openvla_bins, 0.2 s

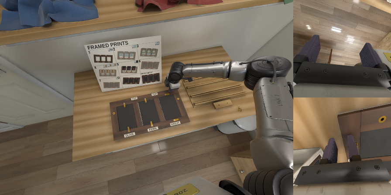R 156 -66 748, -1 41 91, 23 89 -40, 26. L -377 219 164, 0 41 91, 94 -31 14, 94. Base. Head -20 66. Camera 1521, 0 -41 -91

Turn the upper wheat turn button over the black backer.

130 138 128 128 128 128 71 128 128 128 128 128 128 255 128 128 128 128 128
